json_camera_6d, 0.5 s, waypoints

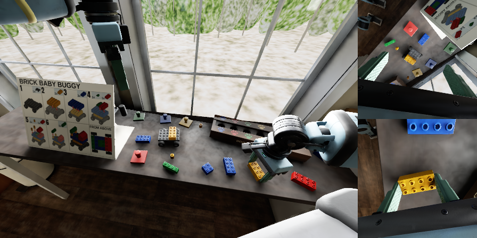R 293 190 486, 1 75 67, -18 -66 73, 62. L -161 -120 360, -1 74 67, -42 -61 67, 110. Base. Camera 1292, 0 -74 -67
{"right": {"position": [0.293, 0.190, 0.486], "rotation": [-0.984, 0.122, -0.128, -0.177, -0.655, 0.734], "gripper": 0.062}, "left": {"position": [-0.161, -0.120, 0.360], "rotation": [-0.906, 0.279, -0.319, -0.424, -0.612, 0.668], "gripper": 0.110}, "base": [0.000, 0.000, 0.000]}

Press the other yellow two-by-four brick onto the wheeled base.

{"right": {"position": [0.205, 0.121, 0.479], "rotation": [-0.991, 0.091, -0.096, -0.132, -0.663, 0.737], "gripper": 0.052}, "left": {"position": [-0.161, -0.120, 0.359], "rotation": [-0.906, 0.279, -0.319, -0.424, -0.612, 0.668], "gripper": 0.110}, "base": [0.000, 0.000, 0.000]}
